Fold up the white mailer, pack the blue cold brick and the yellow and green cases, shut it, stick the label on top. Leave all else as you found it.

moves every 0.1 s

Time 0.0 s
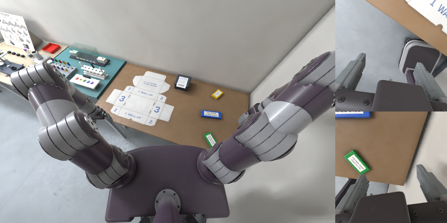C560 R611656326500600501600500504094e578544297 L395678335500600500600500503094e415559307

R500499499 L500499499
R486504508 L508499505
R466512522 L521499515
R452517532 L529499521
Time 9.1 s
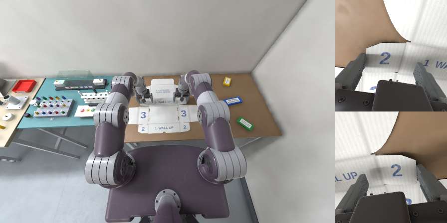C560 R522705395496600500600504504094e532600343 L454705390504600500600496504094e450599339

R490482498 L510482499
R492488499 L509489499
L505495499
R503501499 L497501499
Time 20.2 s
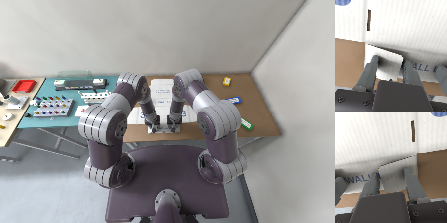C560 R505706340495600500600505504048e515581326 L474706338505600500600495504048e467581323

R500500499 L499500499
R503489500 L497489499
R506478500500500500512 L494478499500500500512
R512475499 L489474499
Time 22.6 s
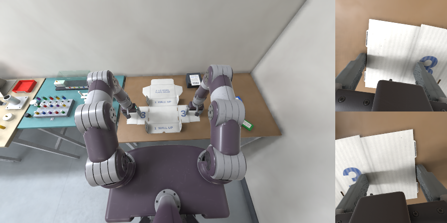C560 R544709368496600500600504504094e546587341 L433709363505600500600495504094e434588334

hold
L503499499
hold
hold
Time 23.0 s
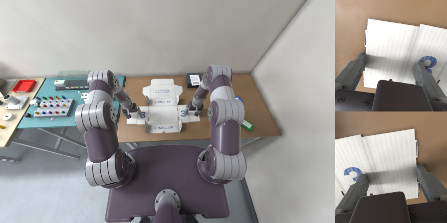C560 R544709368496600500600504504094e546587341 L433709363504600500600496504094e435588334

R497497499 L503497499
R496493499 L503493499
R496488499 L504488499
R495485498 L506485498
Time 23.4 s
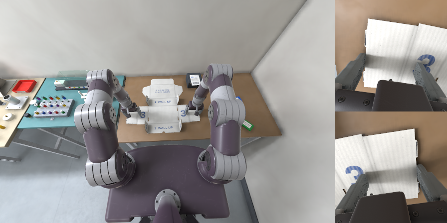C560 R544706368496600500600504504094e546585340 L433706363504600500600496504094e435586333

R493484498 L508484498
R491484499 L509484499
R490484499 L510485499
R488485499 L511486499
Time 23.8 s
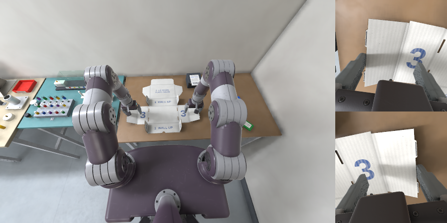C560 R542700368496600500600504504094e544579339 L435699363504600501600496504094e437580332

R487487499 L512488499
R487489498 L512489499
R497493499 L503493499
R510498499 L489498498
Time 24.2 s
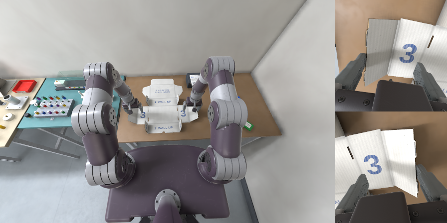C560 R539695368496600500600504504094e542575337 L438695363504600500600496504094e439576331

R518510499 L482510498
R518525499 L482525498
R512530500 L489530498
R504526500 L496526499
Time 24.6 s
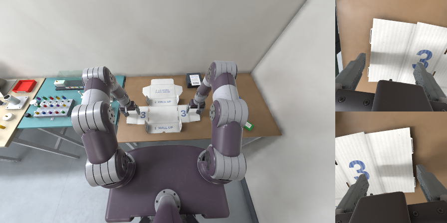C560 R546704368495600499600505504094e548582340 L431703362506600500600495504094e434583332

R497515499 L503515500
R492504498 L508504499
R491493498 L510493499
R491484498 L509484499
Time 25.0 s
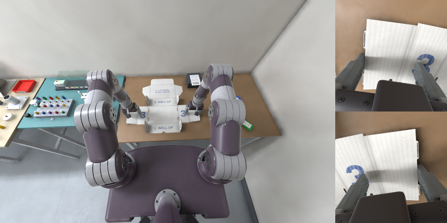C560 R544707368495600500600505504094e546585340 L433706363505600500600495504094e435586333

R486477498 L514477499
R480473498 L520473500
R474472498 L526471500
R471471498 L529471501
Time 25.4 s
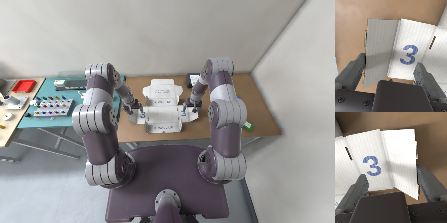C560 R537696368496600500600504504094e541575337 L440695363504600500600496505094e441576331

R468471499 L532472501
R465473498500500501486 L536473501500500499486
R466478498 L535478500
R469484498500500501471 L531483500500500499479
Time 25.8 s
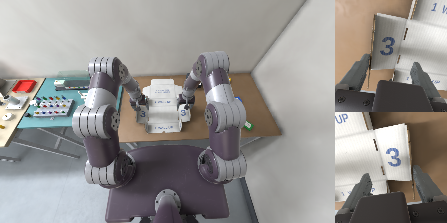C560 R523685367496600500600504504080e532567333 L454685364504600500600496505080e450568327

R473489498 L527489500
R475492498500500501490 L524492501500501499490
R478496499 L522496501
R481500499 L520500500500500499500
